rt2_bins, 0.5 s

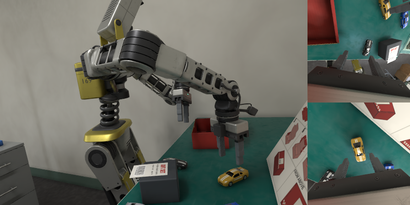R 468 -271 83, 1 0 -100, 55 -83 0, 62. L 324 -58 157, -5 -36 -93, -29 -89 36, 63. Base. Camera 365 -880 379, -19 97 -16, 98 17 -13

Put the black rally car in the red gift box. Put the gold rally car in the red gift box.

0 128 128 128 128 128 129 111 91 60 85 177 93 123 110 128 128 128
